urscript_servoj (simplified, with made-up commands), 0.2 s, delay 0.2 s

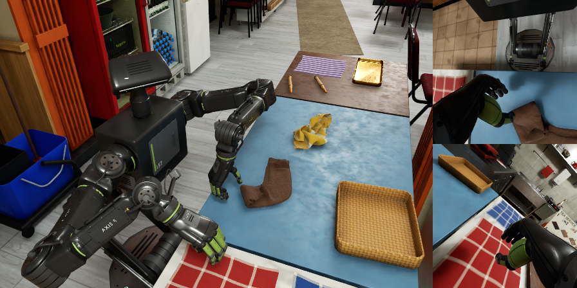R joints 61 76 -31 127 75 -82 37, 430 -300 935, 17 3 -99, 97 16 17, 34, tips 15 22 124, 21 71 125, 4 71 125, -12 72 121, -27 74 109. L joints 107 14 -88 105 112 -87 -46, 350 0 876, 38 36 -85, 62 58 52, 45, tips 15 -17 125, 21 -77 125, 4 -77 125, -12 -77 121, -27 -78 110. Torso joints 234. Base. Camera 725 -786 1661, -39 72 -58, 89 46 -3
right: servoj([1.0696, 1.3195, -0.5354, 2.2252, 1.3046, -1.4290, 0.6406])
right: rq_move(164)
right: set_thumb([0.015, 0.022, 0.124])
right: set_index([0.021, 0.071, 0.125])
right: set_middle([0.004, 0.071, 0.125])
right: set_ring([-0.012, 0.072, 0.121])
right: set_little([-0.027, 0.074, 0.109])
left: servoj([1.8734, 0.2387, -1.5444, 1.8292, 1.9467, -1.5229, -0.7976])
left: rq_move(136)
left: set_thumb([0.015, -0.017, 0.125])
left: set_index([0.021, -0.077, 0.125])
left: set_middle([0.004, -0.077, 0.125])
left: set_ring([-0.012, -0.077, 0.121])
left: set_little([-0.027, -0.078, 0.110])
set_torso([0.234])
set_base([0.000, 0.000, 0.0000])

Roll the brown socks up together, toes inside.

right: set_index([0.021, 0.072, 0.125])
right: set_middle([0.004, 0.072, 0.125])
right: set_little([-0.028, 0.074, 0.109])
left: servoj([1.8529, 0.2754, -1.6255, 1.8846, 1.8021, -1.5442, -0.8993])
left: set_ring([-0.013, -0.076, 0.121])
left: set_little([-0.027, -0.078, 0.109])
